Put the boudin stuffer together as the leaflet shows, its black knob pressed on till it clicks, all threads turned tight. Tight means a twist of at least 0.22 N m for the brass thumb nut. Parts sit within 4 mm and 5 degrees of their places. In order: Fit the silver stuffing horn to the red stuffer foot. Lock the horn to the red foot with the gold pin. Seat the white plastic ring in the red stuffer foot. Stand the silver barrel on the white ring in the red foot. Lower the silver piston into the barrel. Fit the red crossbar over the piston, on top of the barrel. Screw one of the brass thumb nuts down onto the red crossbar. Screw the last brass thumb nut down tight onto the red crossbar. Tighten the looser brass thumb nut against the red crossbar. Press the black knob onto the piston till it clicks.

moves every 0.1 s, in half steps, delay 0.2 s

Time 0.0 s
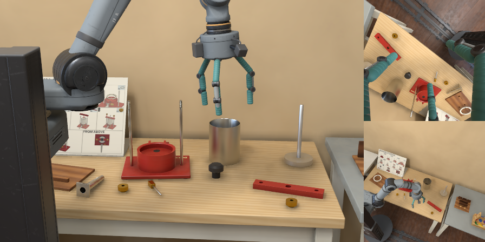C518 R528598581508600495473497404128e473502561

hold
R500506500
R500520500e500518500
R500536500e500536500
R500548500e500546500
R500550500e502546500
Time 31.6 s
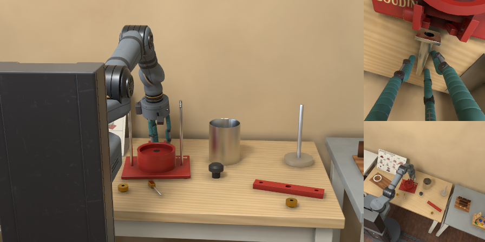C518 R478673709506597522444521420047e466564648

R501508494484494503500
R501506494480492504500
R499506496479492506500
R501506496481492506500
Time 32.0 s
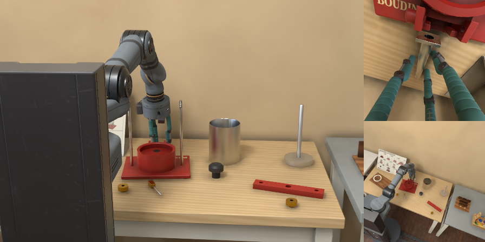C518 R478675707503599510446510416047e466572650

R499506496486494503500
R499502496492498501500
hold
hold
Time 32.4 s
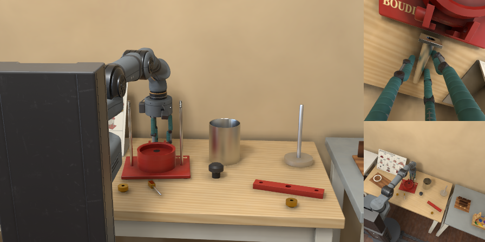C518 R478675707500600500450500414047e464588651

hold
hold
R498500500
R498500500500500500478
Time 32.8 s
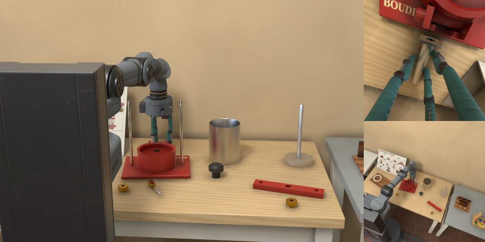C518 R478675707500600499449499414047e465589651

hold
hold
hold
hold
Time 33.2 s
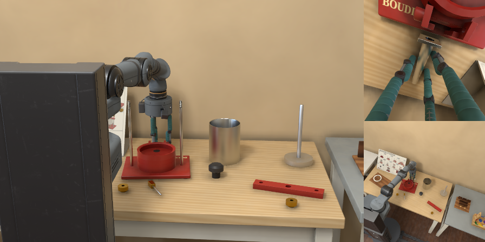C518 R478675707500600499449499414038e464589651

hold
hold
R500500500500500500492
hold
hold
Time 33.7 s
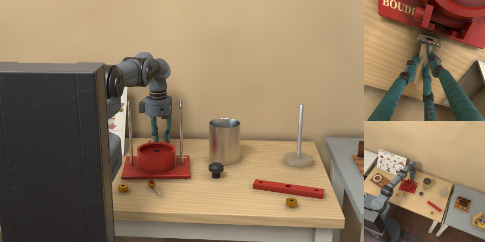C518 R478675707500600499450499414032e464589651

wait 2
R500490500
R500476500502500500500
R500454500504500499500
R502436500504500501500
R500428498504500501500
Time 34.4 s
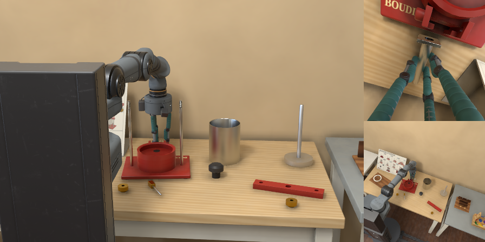C518 R478671707500600501450501414032e465579651

R499432494504500499500
R493442487506498499500
R492456479506498501500
R489472472506498501500
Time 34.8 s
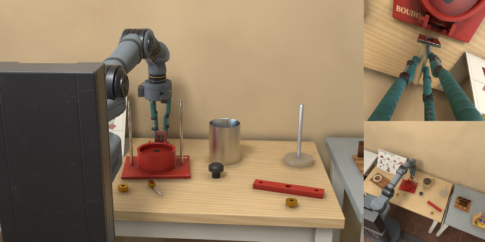C518 R478657706501600505450505414032e466562648

R490488467506498501500
R491496471
R492498481
R496500491500500500500
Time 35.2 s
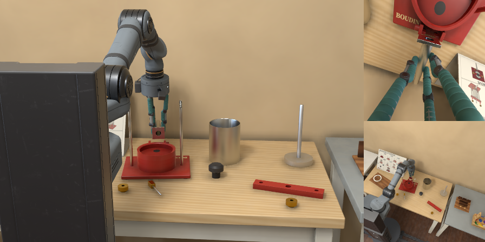C518 R476653700500599510451509413032e466550643

hold
hold
hold
hold
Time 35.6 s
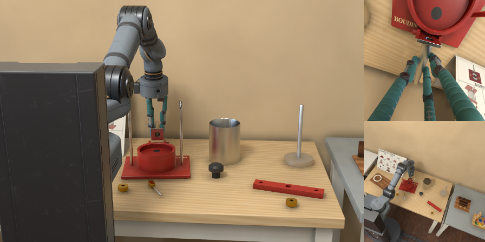C518 R475653699500599510451509413032e466548642

R500500502500502500500
R502504502500506500500
R502508500498506498500
R502510500498504498500
R500510500500502500500
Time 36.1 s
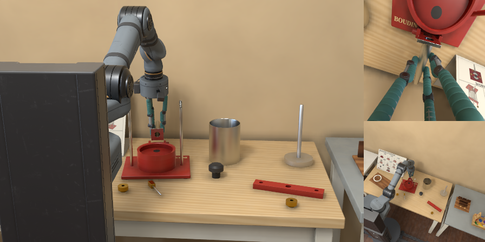C518 R475654699500600510449509414032e466549643

R500508500
R500508500
R500510500
R500512500
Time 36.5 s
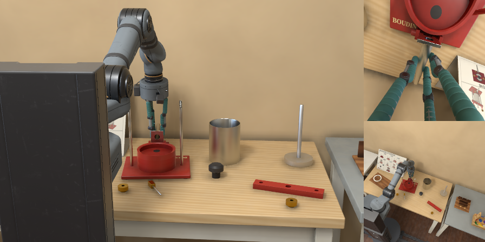C518 R475656699500600510448508415032e466551643

R500512500
R500510500
R500508500
R500510500
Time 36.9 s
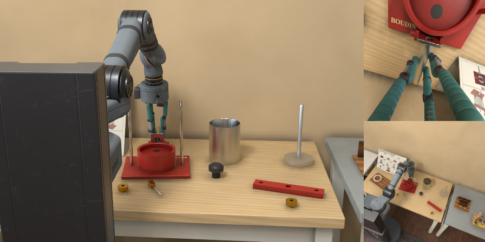C518 R475659699500600509448508415032e466552644

R500510500
R500510500
R500510500
R500510500
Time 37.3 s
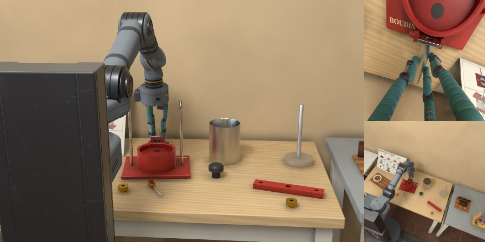C518 R475661699500600509448508415032e466554645

R500510500
R500510500
R500512498
R500512498
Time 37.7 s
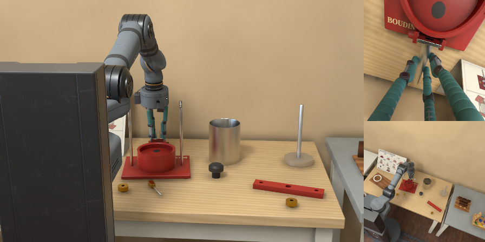C518 R475664699500600510448508415032e466555645

R500510500
R500508502
R500510500
R500512498
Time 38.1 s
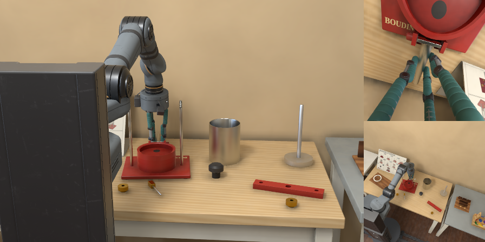C518 R475666699500600509448508415032e466557646

R500510498
R500510500
R500506502
R500504500
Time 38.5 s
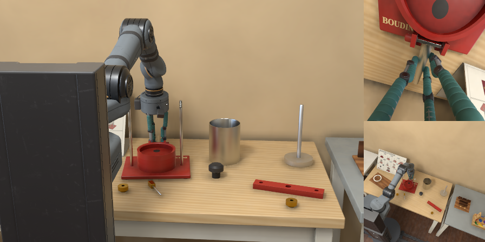C518 R475669699500600509448508415032e467559646

R500502500
hold
hold
R500500500500500500520
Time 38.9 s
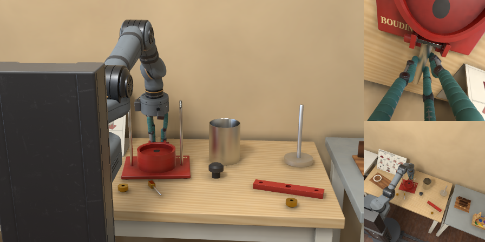C518 R475670699500600509448508415032e467560647

hold
hold
hold
hold
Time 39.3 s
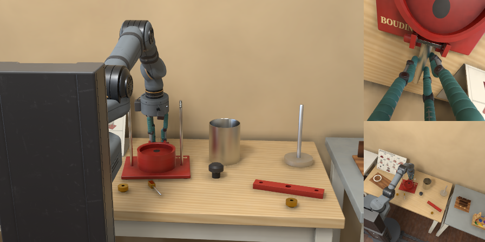C518 R475670699500600509448508415039e467560647

hold
hold
hold
R500488500
R500474500
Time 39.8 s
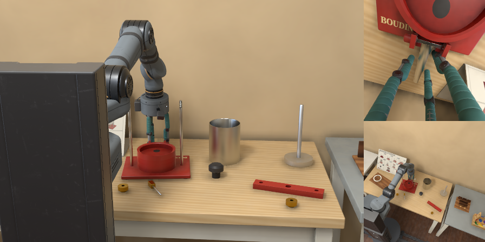C518 R475670699500600509448508415052e467560647

R500454500500502500500
R500438498500506500500
R500426498504518501500
R502422498508530500500
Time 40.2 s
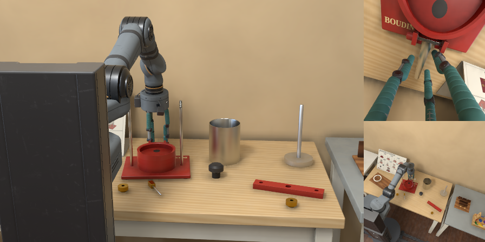C518 R476663699501600510447509416052e466553644

R504420497514544501500
R505420495521554504500
R509422492527558505500e494424438
R512424488529556505500e491428432
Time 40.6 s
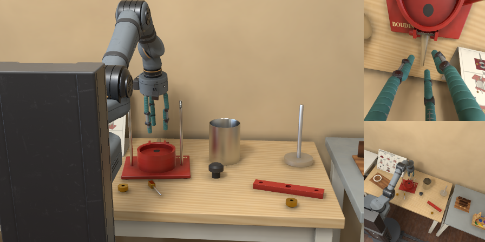C518 R476646699503598518427515433052e464538636

R515424483530556507500
R516426479528556509500
R519428472523558514500
R524432465519558517500
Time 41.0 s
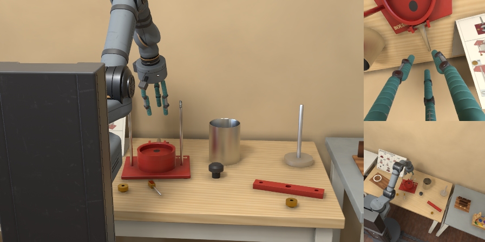C518 R479629696511592537406522473052e462523621

R530436456514560520500
R535440449510560522500
R536446444506560523500
R540452440506560523500
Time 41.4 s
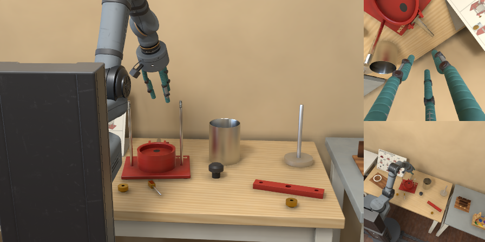C518 R484614688517588544402509518052e459515607

R541460437506560523500
R543466435508560521500
R545472435508558519500
R541478437505552517500
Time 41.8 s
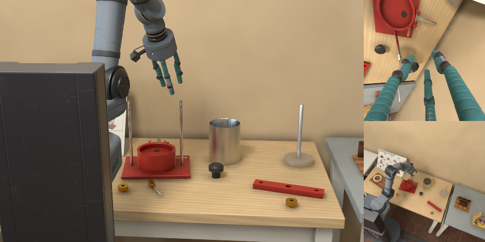C518 R494603673521589541423489563052e457511595

R532484451505540513500
R520492468501528508500
R510498486501514504500
R504500497
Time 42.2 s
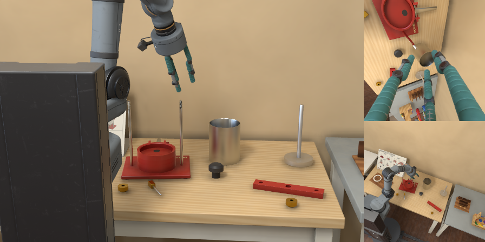C518 R501600663524589538446479581052e455510588

hold
hold
B500501500
B500508500
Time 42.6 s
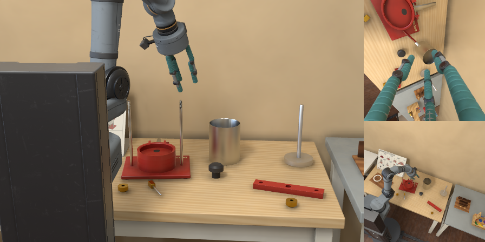C518 R502600662524590538449479583052e455510588

B500520500
B500535500
B500547501
R492498501 B500556501
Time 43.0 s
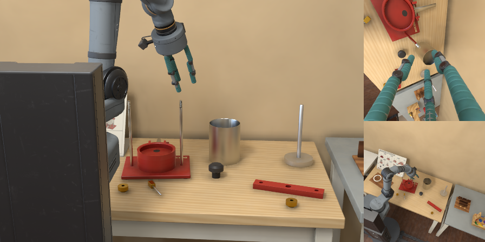C518 R497600662523590538449478583052e447510589

B500560500
B500560500
B500556500
B500548500
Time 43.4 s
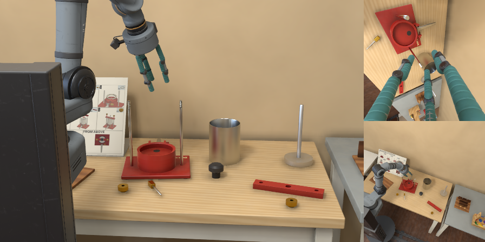C518 R472600665524590538449479583052e422510592

B500537500
B500524501
hold
hold
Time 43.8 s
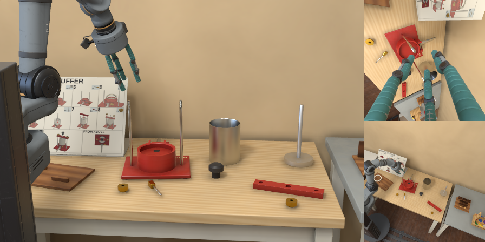C518 R452599667524589537449479583052e405510594

hold
hold
hold
hold
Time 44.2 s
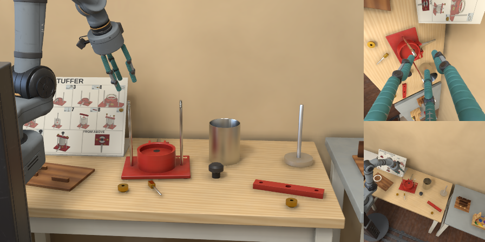C518 R452600667524590538449479583052e406510594

hold
hold
R506498489500510502500
R516496475503520506500
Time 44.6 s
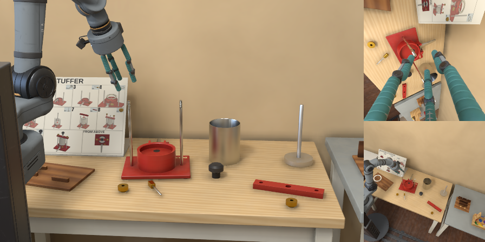C518 R452600667524590538449479583052e405510594

R528496456506534511500
R542498439509548515500
R546506430511558516500
R548514428511562514500
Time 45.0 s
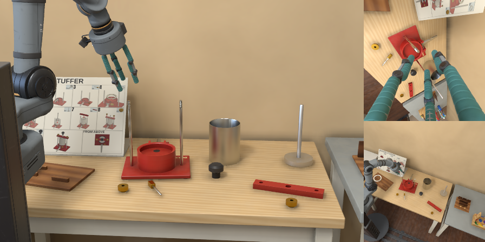C518 R456599661526590536467473591052e404509590

R546526430511562514500
R544536433513562514500
R540548440515562515500
R534558445515560515500
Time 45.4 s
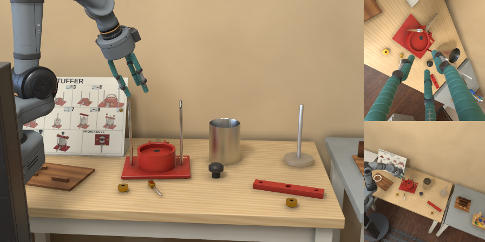C518 R468604644531590531519463591052e405509588

R530568454516560519500
R524574463517558525500
R519574470518554533500
R514574475520550539500
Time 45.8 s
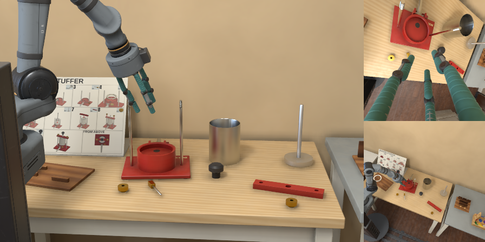C518 R474618634530591528562459567052e415510591

R509572482521546547500
R504570489520544551500
R501568496518542554500
R500568498516542554500
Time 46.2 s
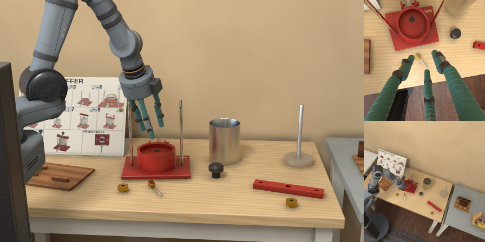C518 R476632629512594532589475538052e440516591

R502568498513544550500
R502564498508542543500
R500550500504532532500
R498534502502522520500
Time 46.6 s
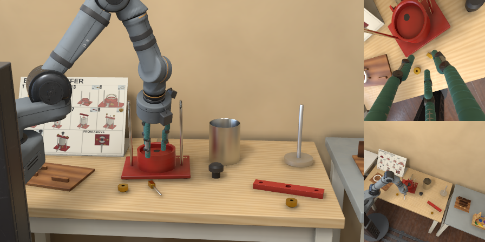C518 R476647629488591541599510506052e463529590

R500516500500510510500
hold
R500500500500500498500
hold
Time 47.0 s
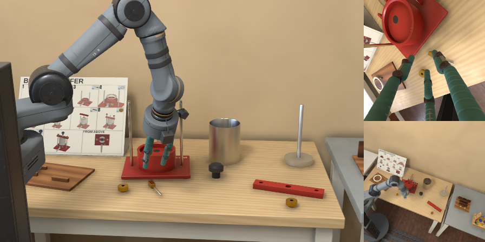C518 R476654629481588543597524493052e468534589

hold
R497508505500498500484
R494522509
R491538518500494500500
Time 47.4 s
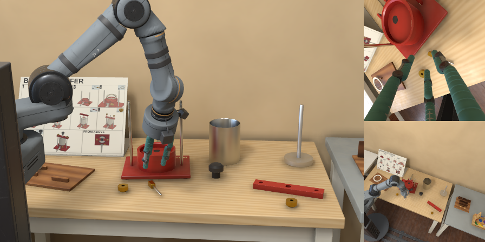C518 R476654629482588543597523492052e468534590

R488550525500492500500
R486556525500494500500
R487556519500496498500
R492548512500496498500
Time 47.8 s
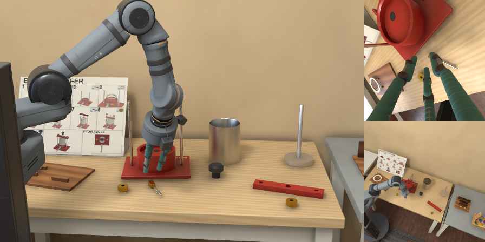C518 R474663633480588543597524497036e472543596

R497538507
R500524502
R500514500
hold
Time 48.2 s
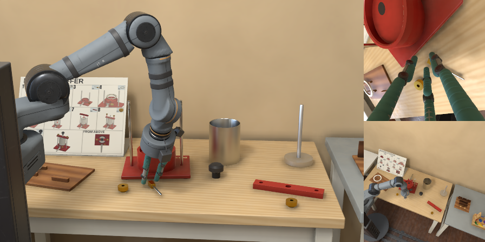C518 R472673635479588542597524499036e474550599

hold
R500500500
hold
R500500500500500500478
hold
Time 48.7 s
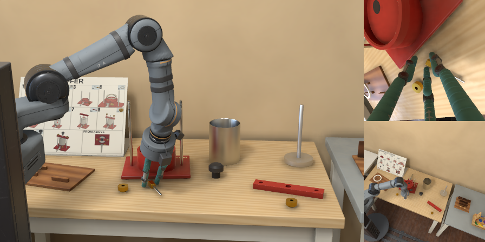C518 R472674635479588542597523499036e474551599

hold
hold
hold
hold
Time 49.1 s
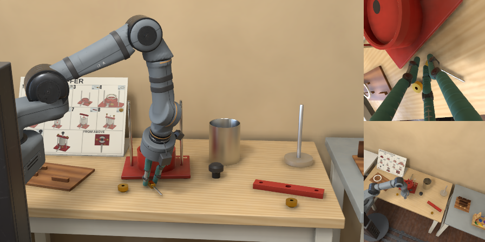C518 R472674635479588542597523499020e474551599

hold
R500500500500500500493
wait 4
R500494500
R500488500
R500470500499498496500
R500452500498496488500
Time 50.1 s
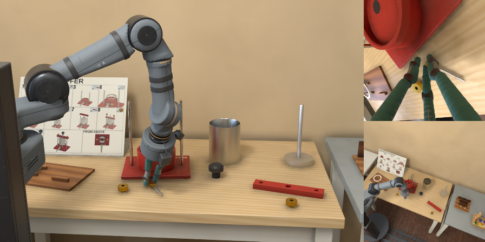C518 R472673635480588542597523499019e474550599

R498428502493492475500
R498410502491490463500
R497398507487488450500
R495394507483488444500
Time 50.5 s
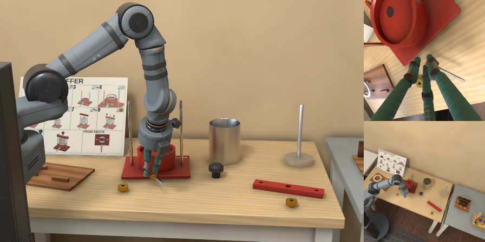C518 R473661636490591539600510502019e460534600

R488392510482488446500
R484398513486488456500
R488428512491490473500
R496462509496492491500
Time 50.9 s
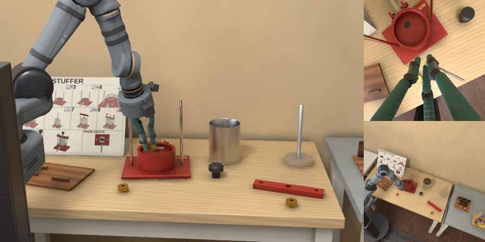C518 R471638638523592531595472512019e425517601

R500480510500494498500
R498480509500496500500e486492490
R491478506498496498500e473496497
R489476504497496496500e467496498
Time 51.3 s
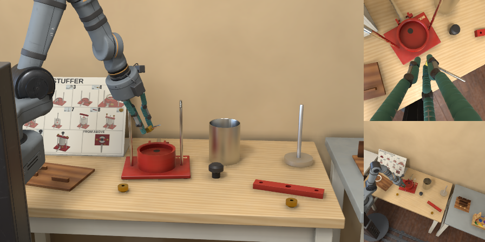C518 R470629640530591530592465517019e420513599

R493480503497496496500e471496497
R497480505
R495480505500496498500
R485466515499492496500
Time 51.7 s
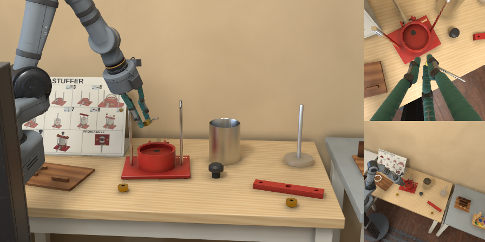C518 R468624641530591529591463521019e413512598

R469440530497484496500
R453424541498480498500
R442426551498478500500
R436438559500478500500
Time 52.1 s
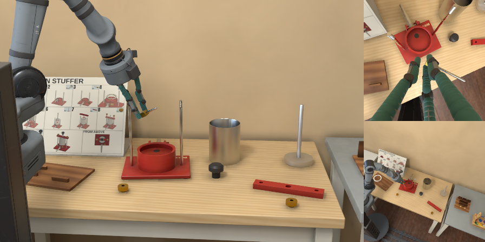C518 R463614645529590531588462528019e402510596

R433454563500478502500
R438468558502480502500
R454482545502486502500
R473490528502492500500
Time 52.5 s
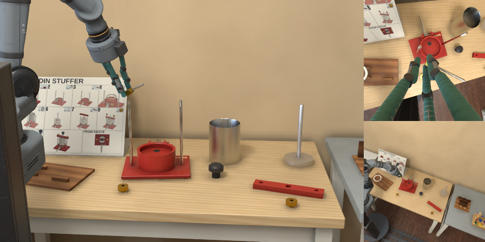C518 R448602659523591535582462543019e393510595

hold
R498500502
hold
R500500500
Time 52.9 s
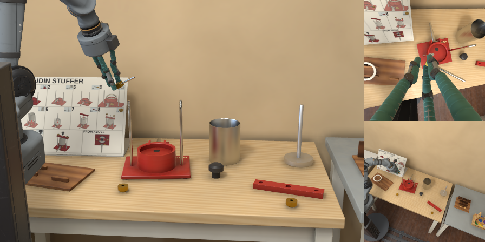C518 R444601662522590537580462546019e392510595

B500496500
B500485500
B500470500
R508502499500498502500 B500456499
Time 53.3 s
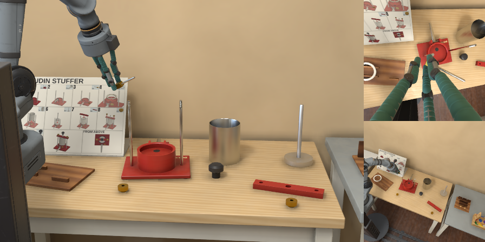C518 R445601662522590537580461545019e394510595

B500448499
R506500499500500502500 B500449499
B500457499
R494498501 B500471500
